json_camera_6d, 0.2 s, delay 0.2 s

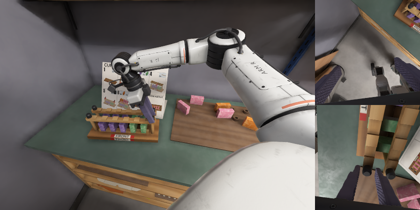R -26 54 545, 34 74 58, 7 -64 77, 36. L -415 22 175, 0 77 64, 81 -38 45, 128. Base. Head -36 40. Camera 534, 0 -77 -64
{"right": {"position": [-0.026, 0.054, 0.545], "rotation": [-0.939, 0.221, 0.265, 0.067, -0.637, 0.768], "gripper": 0.036}, "left": {"position": [-0.415, 0.022, 0.175], "rotation": [-0.587, -0.520, 0.621, 0.810, -0.377, 0.450], "gripper": 0.128}, "base": [0.000, 0.000, 0.000], "head": [-0.627, 0.697]}

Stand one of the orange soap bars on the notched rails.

{"right": {"position": [-0.024, 0.037, 0.531], "rotation": [-0.938, 0.222, 0.266, 0.067, -0.637, 0.768], "gripper": 0.041}, "left": {"position": [-0.415, 0.022, 0.175], "rotation": [-0.587, -0.520, 0.621, 0.810, -0.377, 0.450], "gripper": 0.128}, "base": [0.000, 0.000, 0.000], "head": [-0.626, 0.697]}
